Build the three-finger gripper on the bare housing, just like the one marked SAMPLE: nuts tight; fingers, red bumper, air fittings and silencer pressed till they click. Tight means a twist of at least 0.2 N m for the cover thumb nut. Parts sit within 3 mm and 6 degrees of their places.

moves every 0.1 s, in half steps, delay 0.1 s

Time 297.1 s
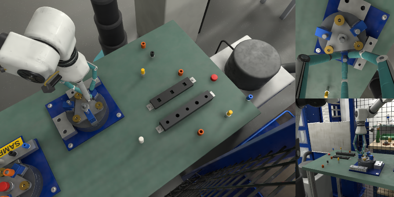C566 R450656325499600503457496590019t500484699i514508699m486508699e370547331

hold
R500478503
R505456504t500497500i502502500m497502500
R522434508500496500500t500492500i507505500m493504500
R547428516500494500500t500491500i508505500m492505500
R581448522500488500500
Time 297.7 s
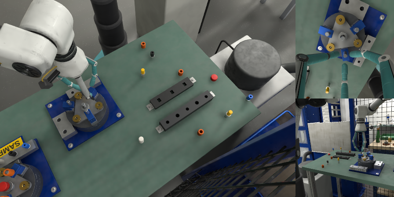C566 R451649326499600503456496590031t500477700i519511700m481511700e369546332

R613476528498482499500
R632504534498478499500
R640520536498478499500
R642526537498478499500e634576441
R642528537498478499500e639566451
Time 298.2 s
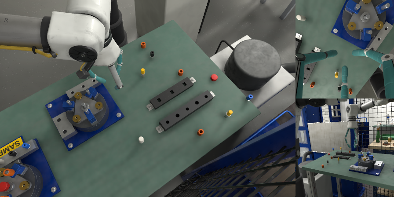C566 R474647331499600503445497584040t500474700i523513700m477513700e385557322

R642530537498478499500e640562462
R641530539497478497500e641560473
R639532537497476497500e642558485
R641530539497476497500
R639530537497476497500
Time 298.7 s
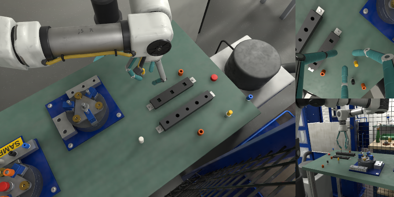C566 R502653338499600502433498574040t500474700i523513700m477513700e415571314

R641530539497478497500
R639532537497478497500
R639530537497478497500
R640530536498478499500
R639530537498480499500
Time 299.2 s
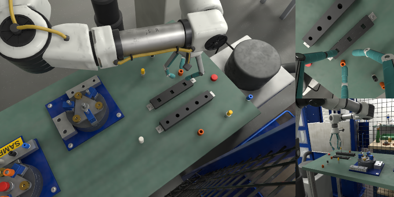C566 R530660345499600501422499563040t500474700i523513700m477513700e444580317

R639532537498486499500
R635536536
R620540532
R601546526
R570550520
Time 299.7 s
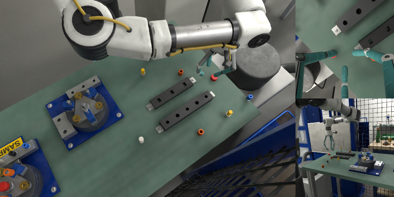C566 R557667352499600501418498557040t500474700i523513700m477513700e470585327

R541550514
R518536507
hold
R500506503
hold
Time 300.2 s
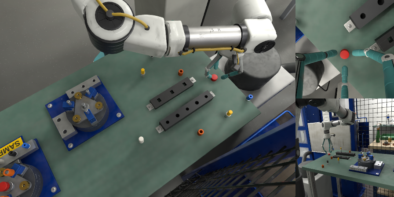C566 R564675354499600500418499557040t500474700i523513700m477513700e478589334

hold
hold
R499512502
R499526502
R499536502
R499534502
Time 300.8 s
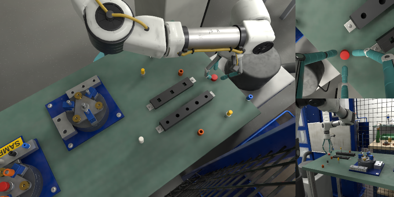C566 R564677354500600500418500557040t500474700i523513700m477513700e478590334

R499522504
hold
R499502504
Rt500503500i497498500m503498500
Rt500505500i495497500m504497500
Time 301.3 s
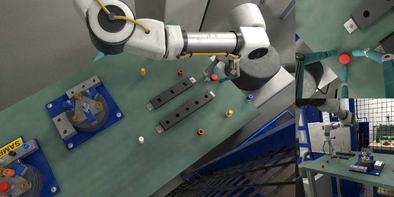C566 R564682354500600500418500557040t500474700i523513700m477513700e478592335

Rt500505500m504497500
Rt500505500i495497500m504497500
Rt500505500i496498500m505498500
Rt500504499i495497499m505497499
Rt500502500i499499500m502499500
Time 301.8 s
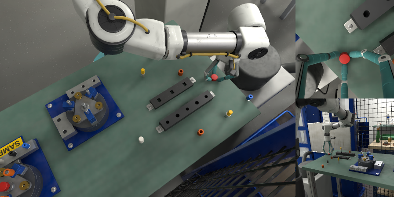C566 R564682354500600500418500557025t500481700i516509700m483509700e478592335

Rt500503499i495497499m504497499
Rt500508498i490494497m509495497
Rt500511496i486492494m514492494
Rt500510497i488493495m513493495
Rt500508498i490494496m511494496
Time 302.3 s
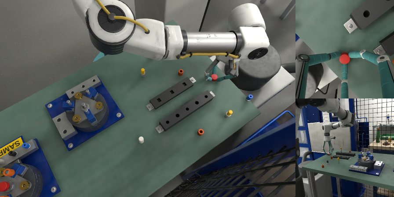C566 R564682354500600500418500557021t500483699i514508699m485509699e478592335

Rt500509498i488493496m512492496
Rt500510497i487493495m513492495
hold
Rt500509497i489494496m512493496
hold
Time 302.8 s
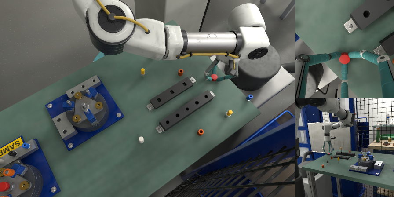C566 R564682354500600500418500557021t500484699i514508699m485509699e478592335

R496486502
R492466501
R474448494
R446440486
R414442477
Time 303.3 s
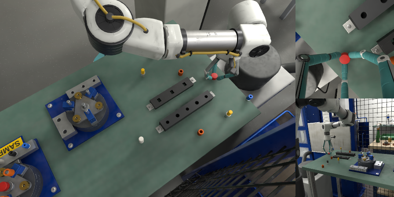C566 R563678353500600500418500557021t500484699i514509699m485509699e477590334

R387448469500500500500
R371454463500496500500
R362458461500492500500
R359460461502488501500
R359460461502484501500
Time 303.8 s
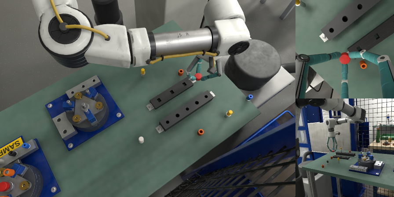C566 R542669346501600500417501555021t500484699i514509699m485509699e457585322

R358460463500482503500
R359460461500482503500
R360460464500482503500
R361460463502482501500
R361460463502482501500
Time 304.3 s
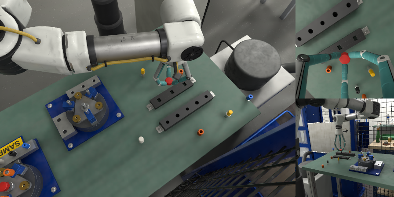C566 R514661338501600500411501546021t500484699i514509699m485509699e429577315

R359460461502482501500
R359460461500484503500
R359458461499484502500
R361458463500482500500
R358460463500482500500
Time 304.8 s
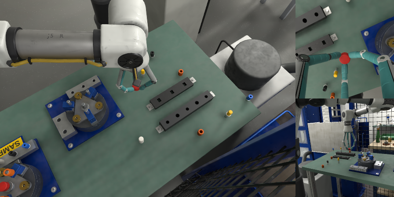C566 R487654329500600500406500535021t500484699i514509699m485509699e400565316

R361460463502482501500
R361460463500482503500e372422572
R368468464502482501500e387430577
R378480467500484500500e404440576
R401500474500486500500t500508498i488495496m513492495e427456561
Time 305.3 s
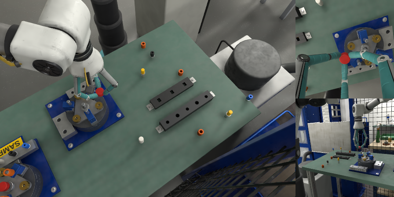C566 R459646320500600500403500522021t500484699i514509699m485509699e374550328

R432522484
R464530493
R483524499500498503500
Rt500508498i490494497m512493496
Rt500507498m512494496
